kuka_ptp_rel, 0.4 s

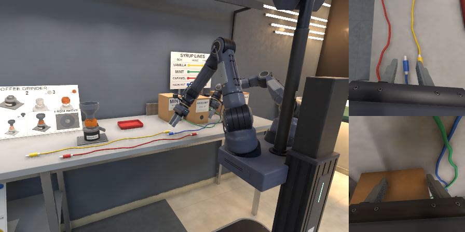R joints 12 60 38 69 -27 59 113, 594 -42 928, 0 49 -87, -100 0 0, 80. L joints -38 37 -45 111 -43 45 116, 438 327 951, 5 57 -82, 100 -9 0, 38. Torso joints 523. Base. Camera -521 820 1293, 85 -45 -26, -46 -89 3

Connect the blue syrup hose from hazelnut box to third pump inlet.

R: PTP_REL {A1 -1.19, A2 -0.43, A3 -0.43, A4 1.95, A5 0.03, A6 -1.76, A7 1.75}
